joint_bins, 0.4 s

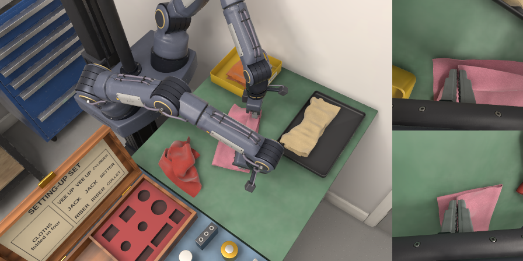R joints -14 77 -21 35 9 97 72, 581 -88 33, -43 8 -90, -82 -45 35, 2. L joints -17 46 -6 93 -21 47 50, 499 110 38, 0 0 -100, 38 -92 0, 3. Torso joints 525. Camera 889 -548 1091, -41 38 -83, 78 62 -10

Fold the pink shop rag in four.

131 140 128 108 127 137 128 0 130 131 128 124 129 129 128 0 128
